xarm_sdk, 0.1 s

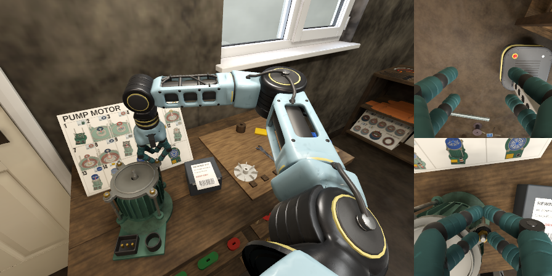R 504 -278 189, 15 -9 -98, -48 -88 0, 0, tips 18 -7 130, 19 7 131, -19 13 131, -19 -13 131. L 303 400 241, 0 0 -100, 0 -100 0, 56, tips 19 36 131, 19 -36 131, -19 -37 131, -19 36 131. Base. Head -49 37. Camera 108 -65 574, 52 -60 -61, -76 -65 0
right.set_servo_cartesian([503.7, -277.8, 188.7, 179.8, -10.1, -28.4])
right.set_gripper_position(0)
right.move_thumb(18.5, -6.6, 130.3)
right.move_index(18.6, 6.6, 130.6)
right.move_middle(-18.6, 12.6, 130.6)
right.move_ring(-18.6, -12.7, 130.7)
left.set_servo_cartesian([302.9, 400.1, 241.2, 179.8, -0.2, 0.2])
left.set_gripper_position(428)
left.move_thumb(18.8, 36.0, 131.0)
left.move_index(18.6, -36.4, 130.9)
left.move_middle(-18.6, -36.5, 130.9)
left.move_ring(-18.6, 36.3, 131.0)
base.move(0.0, 0.0, 0.0)
head.move(-49.4, 37.5)

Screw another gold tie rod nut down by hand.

right.set_servo_cartesian([504.2, -277.5, 188.1, 179.8, -10.2, -28.4])
right.move_thumb(18.5, -6.2, 129.9)
right.move_index(18.6, 5.1, 129.5)
right.move_middle(-18.6, 8.0, 129.6)
right.move_ring(-18.6, -9.8, 129.6)
left.set_servo_cartesian([303.1, 400.2, 241.2, 179.8, -0.2, 0.1])
left.set_gripper_position(427)
left.move_thumb(18.8, 36.2, 131.0)
left.move_index(18.6, -36.6, 130.9)
left.move_middle(-18.6, -36.7, 130.9)
left.move_ring(-18.6, 36.1, 131.0)
base.move(0.0, 0.1, 0.0)
head.move(-49.3, 37.5)
